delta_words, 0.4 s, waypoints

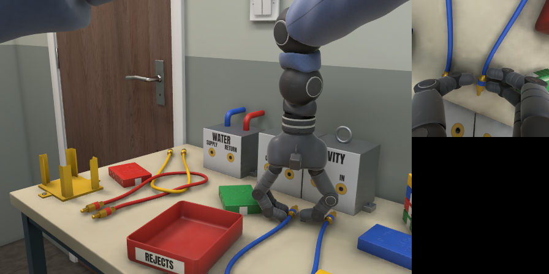R 172 361 720, 1 100 0, -95 0 31, 21, tips 0 -23 159, 15 21 160, -15 21 160. Camera 362, 0 26 97, 100 0 0

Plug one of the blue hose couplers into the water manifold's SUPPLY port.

R left 1 down 4 tipaway 0 close 9t500505500i500495500m500495500
